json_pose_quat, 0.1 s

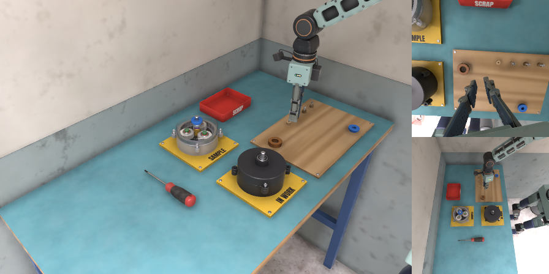R 544 -142 965, 0 0 -100, 32 -95 0, 22. Base. Camera 83 720 1583, 56 -57 -60, -72 -70 -1
{"arm": {"position": [0.544, -0.142, 0.965], "rotation": [0.001, -0.987, -0.163, 0.002], "gripper": 0.022}, "base": [0.000, 0.000, 0.000]}

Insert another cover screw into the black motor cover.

{"arm": {"position": [0.562, -0.188, 0.950], "rotation": [-0.002, -0.967, -0.256, -0.001]}}
